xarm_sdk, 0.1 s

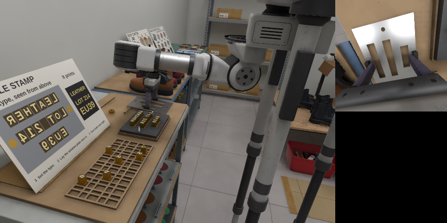R 629 -268 43, 3 0 -100, -1 100 0, 92. Base. Camera 264 805 502, 23 -88 -42, -96 -28 6
arm.set_servo_cartesian([628.8, -268.2, 42.7, -179.9, 2.0, -179.2])
arm.set_gripper_position(713)
base.move(0.0, 0.0, 0.0)

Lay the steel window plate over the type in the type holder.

arm.set_servo_cartesian([628.6, -268.1, 42.8, -179.8, 2.0, -179.2])
arm.set_gripper_position(848)
